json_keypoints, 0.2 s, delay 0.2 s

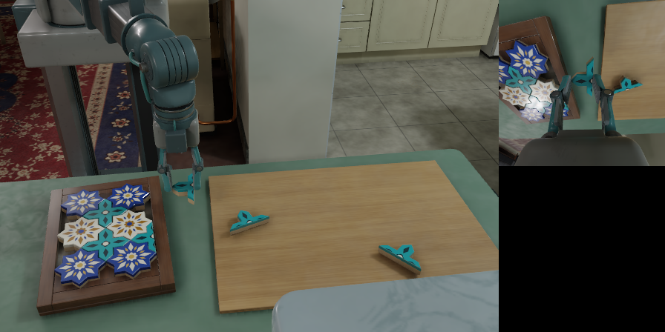R 629 240 81, 0 1 -100, 4 100 1, 38. Camera 1363 269 637, -80 10 -59, 13 99 0
{"arm": {"points": [629.5, 239.6, 200.9, 628.4, 211.4, 80.8, 630.5, 269.0, 81.1]}}

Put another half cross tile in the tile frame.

{"arm": {"points": [637.4, 160.7, 188.9, 639.8, 137.0, 68.8, 634.6, 185.0, 68.9]}}
